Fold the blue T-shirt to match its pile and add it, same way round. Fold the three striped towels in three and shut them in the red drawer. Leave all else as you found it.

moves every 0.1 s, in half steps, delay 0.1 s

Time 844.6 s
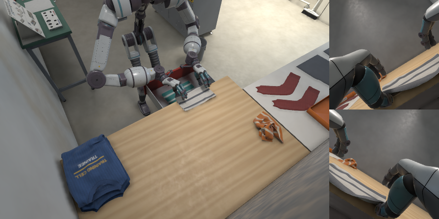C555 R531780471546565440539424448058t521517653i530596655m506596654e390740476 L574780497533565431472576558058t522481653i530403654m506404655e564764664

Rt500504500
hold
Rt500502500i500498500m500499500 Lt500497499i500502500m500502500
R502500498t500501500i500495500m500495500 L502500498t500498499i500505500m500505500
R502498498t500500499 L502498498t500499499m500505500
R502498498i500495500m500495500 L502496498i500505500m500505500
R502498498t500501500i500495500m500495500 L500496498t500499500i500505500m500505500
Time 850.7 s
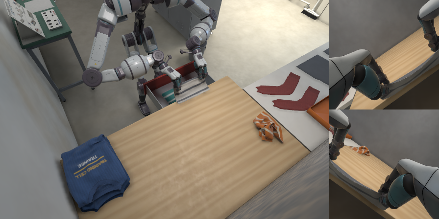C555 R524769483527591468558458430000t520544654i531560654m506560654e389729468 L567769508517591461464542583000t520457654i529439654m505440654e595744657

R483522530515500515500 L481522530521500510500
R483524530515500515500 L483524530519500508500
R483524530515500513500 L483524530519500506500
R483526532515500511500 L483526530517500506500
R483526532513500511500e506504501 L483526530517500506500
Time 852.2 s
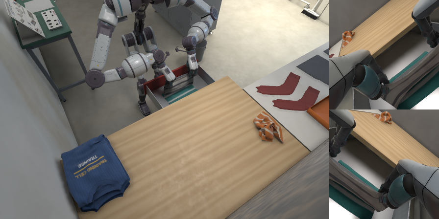C555 R509790508497600504564505423000t520544654i531560654m506560654e391734471 L552790534498600504460496592000t520457654i529439654m505440654e597741659

R481518530511500509500 L479516530515500507500
R482514528511500509500 L482514526513500505500
R486510521509500507500 L486512521510500503500
R489506515507500505500 L489506515508500503500
R493504509 L495504509
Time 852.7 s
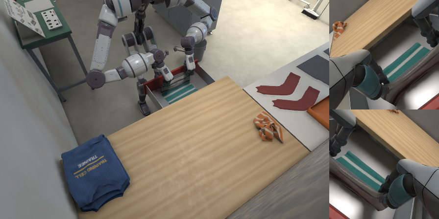C555 R504793516490599512563516424000t520544654i531560654m506560654e391737473 L547794542494599515461484590000t520457654i529439654m505440654e596742659

hold
hold
hold
hold
hold
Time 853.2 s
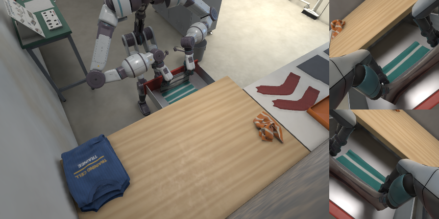C555 R503794517489598513562517424000t520544654i531560654m506560654e391737473 L546794543493598516461482590000t520457654i529439654m505440654e596742659

hold
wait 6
R502504498 L502504498
R503510494e504494496 L504508496
R507516491502500502500 L507514491502500500500
R509518487504500502500 L511518489504500502500
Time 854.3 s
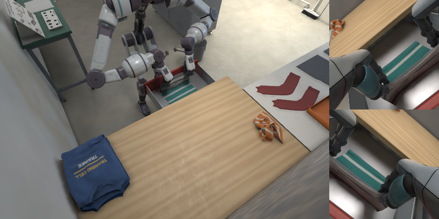C555 R504795516489598513562517424000t520544654i531560654m506560654e391737473 L546795542493598516461482590000t520457654i529439654m505440654e596742659

R511522485504500504500 L513524485504500502500
R512522481 L512522483504500502500
R514520481502500502500 L512522481
R514518477502500502500 L514518479502500502500e504506480
R514516475502500502500 L516516476502500502500e506504477
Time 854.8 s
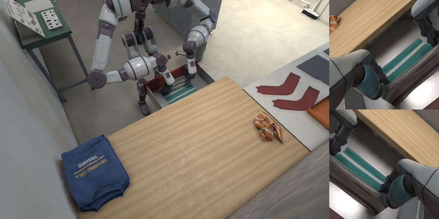C555 R507800512486598516562521424000t520544654i531560654m506560654e393737473 L549800538492598520461479590000t520457654i529439654m505440654e595745655

R514516475504500502500 L516516476504500502500
R514516477 L514516477
R512518477502500502500 L514518477504500502500
R514518477502500502500 L514518477
R514516477504500504500e513494493 L514518477504500502500
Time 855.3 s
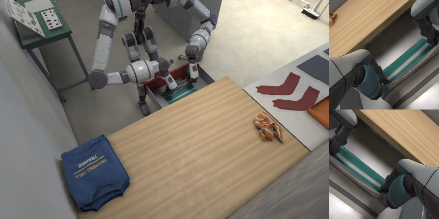C555 R510805506484597519561524425000t520544654i531560654m506560654e395737472 L553805532490597523461475589000t520457654i529439654m505440654e595747649

R514518479e513494493 L514518479
R514518479502500502500 L516518478504500502500
R512522479504500502500 L514520481504500502500
R512522477504500504500 L512522481504500502500
R510522479504500504500 L512524481504500502500
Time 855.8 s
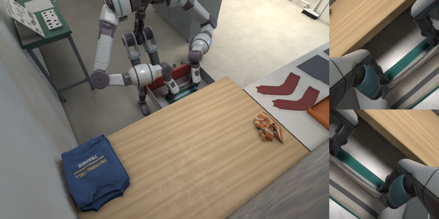C555 R514810501482596522561529426000t520544654i531560654m506560654e398736471 L557810526488596527462471588000t520457654i529439654m505440654e594750643

R510522481504500504500 L512522481504500502500
R508522483 L510522483504500502500
R509520487502500502500 L509520487504500502500
R505516489502500502500 L507516489
R503512492502500502500 L505512493502500500500
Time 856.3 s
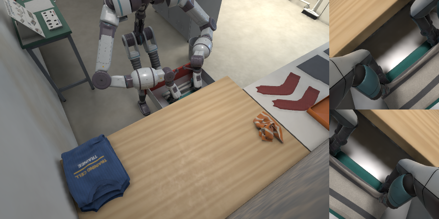C555 R517816496479594525560533427000t520544654i531560654m506560654e401737471 L559816522486594531462466586000t520457654i529439654m505440654e593753638

R502506496
hold
L500500500
hold
Rm501492495 Li500519492
Rt503519493i498495498m500500498 Lt503480493i500506498m501500498
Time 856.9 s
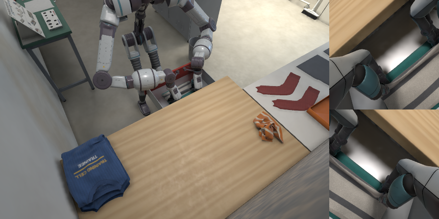C555 R517817495478594526559534427000t520544654i531560654m506560654e402737471 L560817521486594531462466586000t520457654i529439654m505440654e593753637

Rt502499498i499512501m500511499 Lt502500498i501489501m500483501
Rt501486500i499523502m500525501 Lt501514500i502478501m500476502
Rt501481500i500526499m500523501 Lt501519500i501475499m501481500
Rt500484501 Lt500516501m501485499
Rt500494500i500509499m500507500 Lt500506500i500492499m501493499
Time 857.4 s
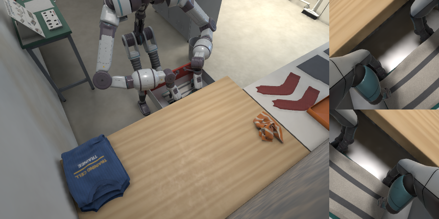C555 R517817495478594526559534427033t521530653i530584655m506584655e402737471 L560817521486594531462466586033t521470653i530416655m506417655e593753637

Ri500502500 Li500498500
hold
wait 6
R502500498498500498500 L502500498496500498500
R502500496493500495500 L502498498494500497500
R502500496491500493500 L504498496489500495500
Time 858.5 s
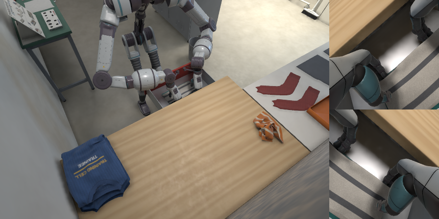C555 R517817495479594526560534427041t521527653i530589654m506588655e402737471 L560817521487594531462467586041t521473653i530411654m506412654e593753637

R503498494489500489500e490498501 L505498491486500495500
R505498491485500487500 L505498491483500494500
R505498489483500488500 L505498491481500492500
R505500491485500487500 L505500491479500492500
R505500489485500485500 L507500491479500492500
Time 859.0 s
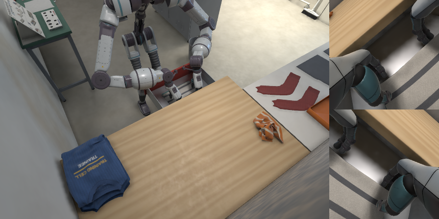C555 R519817492488598515562519424041t521528653i530589654m506588655e399738472 L561817518492598518461480590041t521473653i530411654m506412654e592753642

R505502489483500486500 L507500489481500492500
R507502487483500488500 L507502487481500492500
R507502487483500488500 L507502487479500492500e492500523
R507504485483500486500 L509504487479500492500
R507504487483500486500e487506509 L509504489479500490500
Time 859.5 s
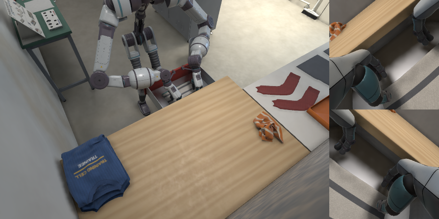C555 R521817489499600500563500423041t521528653i530589654m506588655e395740475 L564817514499600500460499592041t521473653i530411654m506412654e589753648

R505502489485500485500 L507502489481500490500
R503502492485500487500 L503502494481500492500
R500502498485500487500 L502500498481500492500
R500488502489500491500 L496490504486500495500
R495474509494500497500 L495474509
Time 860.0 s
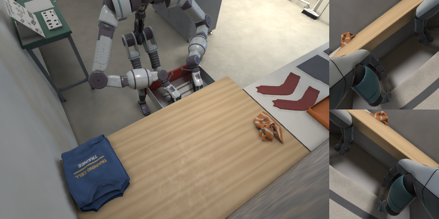C555 R523817485512598486562482424041t521528653i530588654m506588655e392743478 L566817512508598483461518590041t521473653i530411654m506412654e585754655

R495466509 L495466509498500498500
R495466511498500498500e493490493 L493466511
R493466511 L493466511
R493464511 L495464511498500500500
R493464511 L493464511
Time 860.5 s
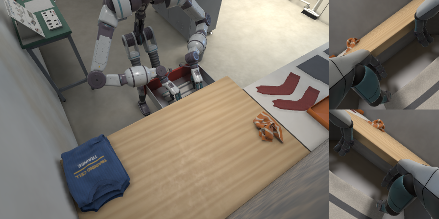C555 R522809488514597482562477425040t521528653i530588654m506588655e390742478 L564809514509598480461522589041t521473653i530411654m506412654e585752658

R493466511 L493466511e513486507
R493466513 L493466511e513486505
R495466511498500500500 L495466511500500498500e511486507
R495466511 L493466511e509488507
R493466511 L493466511e509490507
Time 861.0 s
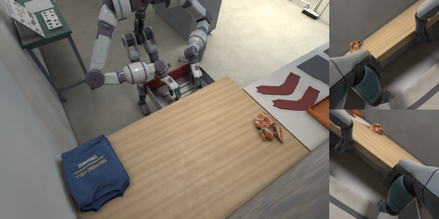C555 R520800491514597482562477425041t521528653i530588654m506588655e388740477 L563800517509597479461523589041t521473653i530411654m506412654e588749661

R493468511500500498500 L493470511500500500500e509490507
R495472511 L493472511
R497478508 L495478509
R497484506 L497484506498500500500
hold
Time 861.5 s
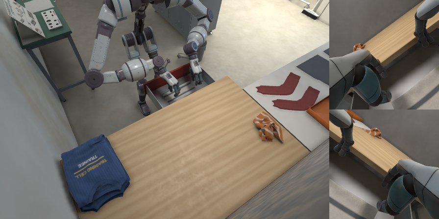C555 R518792493516597482562476425041t521528653i530588654m506588655e387738476 L561792519510597478461524589041t521473653i530411654m506412654e590746662

L500498500500500500500
hold
hold
R502486498e505492489 L502486500t500498500i500501500m500501500
R504468496 L508468499t500495500i500505500m500504500
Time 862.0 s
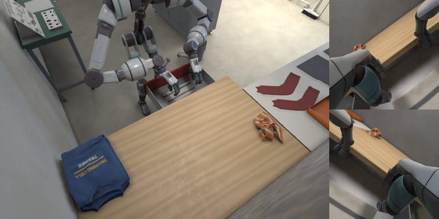C555 R518791494515597482561476425041t521528653i530588654m506588655e387738476 L561791520510597478461524589041t521473653i530411654m506412654e590746663

R507448493 L514450497
R511436491 L522438494t500496500i500505500m500504500
R517428484500498500500e522474474 L531428489t500497500i500504500m500504500e540466480
R520428478e523468470 L543426484t500497500e548460475
R525436470498498500500e522468472 L556434475502500500500t500495499i500503499m500501500e548456474
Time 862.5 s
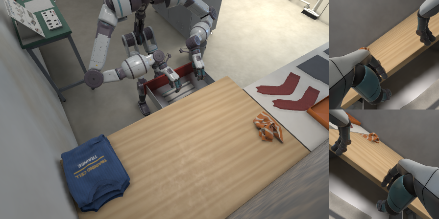C555 R520778492516597482562476425041t521528653i530588654m506588655e390734472 L565778518510597478461524589030t521467653i530418654m506417654e596741660

R527446467498496498500e518472476 L565444468504502502500t500501500i500501500e546456472
R529458463498494498500e512474479 L571454463504504502500t500499500e543458470
R529466461498496498500e512478481 L573460461t501492498i500505499m500503499
R531470461498496496500e512480483 L574464457502502502500t500500501i500499500m500501500
R530474459496496496500e511480485 L576470457504502502500t500499500i500501500
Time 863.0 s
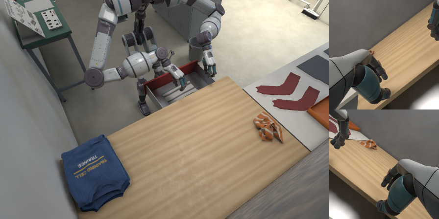C555 R527764483517597480564474428041t521528653i530588654m506588655e395727465 L582763510509598480463522590023t522463652i530421654m506419654e608730653

R530478459498496496500 L576476455t499504501i500497501
R530478459498496496500 L576476451502502502500
R529480461498496498500 L574484449
R528480459498496498500 L575486447502502500500
R528482457498494496500e507480489 L573494445502502500500
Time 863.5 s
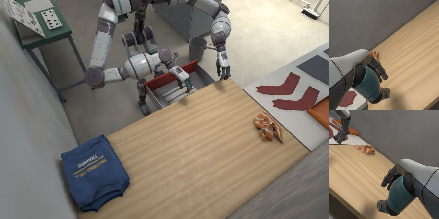C555 R536758472520596479566471431041t521528653i530588654m506588655e398722462 L602757498506598483464518592025t521464653i530420655m506419654e614726642

R528484457498494496500e505478487 L573496443502502502500
R526484457498494496500e505482489 L571498441502502502500
R528484459497494494500e505486491 L571498441502502500500
R528484459495496494500e505486493 L569500441504504500500
R526486459496494496500 L571500439
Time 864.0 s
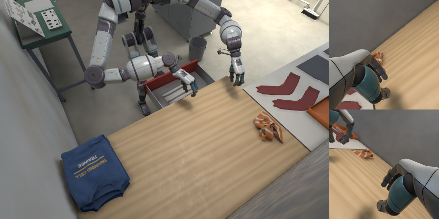C555 R543754461524595478569467435041t521528653i530588654m506588655e400718459 L621756482505599486466515593025t521465653i530420655m506419654e616726627

R526486459498494496500 L571500439502502500500
R524490460498494496500 L567504440502502500500
R525488462498494496500 L566502436502502500500
R525490462498496496500e509488491 L566502436504502500500
R527492461497496494500e509488491 L566504436504502500500
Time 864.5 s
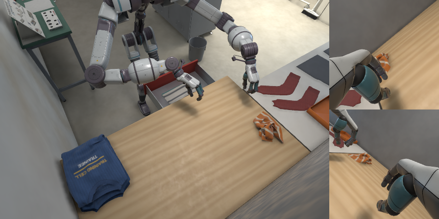C555 R551750450527593476571464440041t521528653i530588654m506588655e403714457 L639757466503599490469511594025t521465653i530420655m506419654e616725608

R527494461497494494500e510492495 L564504436502502500500
R523496466498494496500 L557504439502502500500
R519496470498496496500 L549506443
R514498479498496498500 L538506456502500498500
R510498483498498498500 L527504469
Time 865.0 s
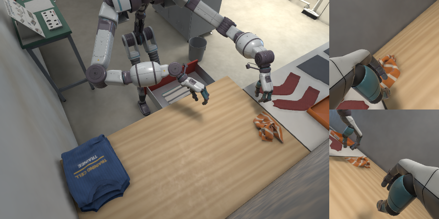C555 R557749441531592476572460443041t521528653i530588654m506588655e405712456 L655758450501600493471507596025t521465653i530420655m506419654e614721586

L517502484
hold
hold
hold
L502504496500504498500
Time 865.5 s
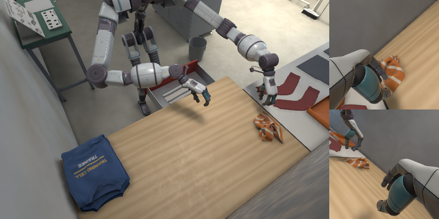C555 R559749438532591475573459444041t521528653i530588654m506588655e406712456 L658759446502600494471507596025t521465653i530420655m506419654e613719580

L505508489502510496500
L508512481501514494500
L508516477501518492500
L508524473501522492500
L510528473503526490500
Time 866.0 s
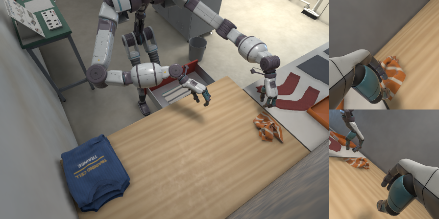C555 R559749438532591475572459444041t521528653i530588654m506588655e406712456 L660761442505600494481507598025t521465653i530420655m506419654e612718576

L512530473503526490500
L510534475503526490500
L508538475501526490500
L510538475501526490500
L508540479501522492500
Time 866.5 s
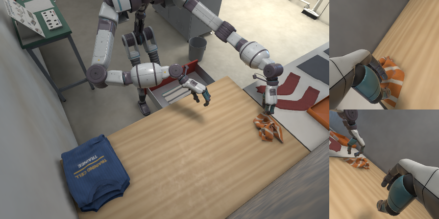C555 R559749438532591475572459444041t521528653i530588654m506588655e406712456 L663770436512599494506505600025t521465653i530420655m506419654e608715563

L506536481500520496500
L505532487500516496500
L503520492500510496500
R500500500 L502512498502504498500
hold
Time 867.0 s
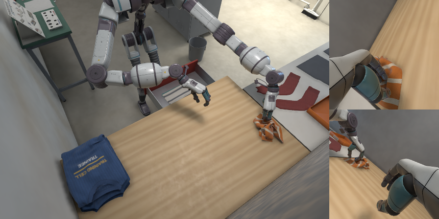C555 R559749438532591475572459444041t521528653i530588654m506588655e406712456 L664779431515598492522505597025t521465653i530420655m506419654e602711551

hold
L498502500
hold
L500504500
L500508500
